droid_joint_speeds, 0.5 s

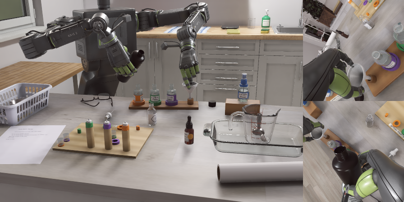R joints 82 44 -67 99 100 -82 88, 460 -86 182, -45 68 -58, 71 -12 -69, 48, tips 16 16 124, 22 79 125, 4 80 126, -13 76 122, -28 72 109. L joints 102 34 -109 90 74 -41 17, 605 103 100, 21 14 -97, -70 71 -5, 37, tips 15 -10 125, 15 -79 125, 6 -45 63, -10 -43 56, -22 -42 51. Torso joints 422. Base. Camera 1732 -747 512, -81 48 -32, 52 86 -3

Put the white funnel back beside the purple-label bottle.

[0.00, 0.00, 0.00, 0.00, 0.00, 0.00, 0.00, 0.65, 0.000, 0.000, 0.000, 0.000, 0.000, 0.000, 0.000, 0.000, 0.000, 0.000, 0.000, 0.000, 0.000, 0.000, 0.000, -0.01, -0.02, -0.06, -0.01, -0.03, 0.06, 0.04, 0.77, 0.000, 0.000, 0.000, 0.000, 0.000, 0.000, 0.000, 0.000, 0.000, 0.000, 0.000, 0.000, 0.000, 0.000, 0.000, -0.001, 0.000, 0.000, 0.000]
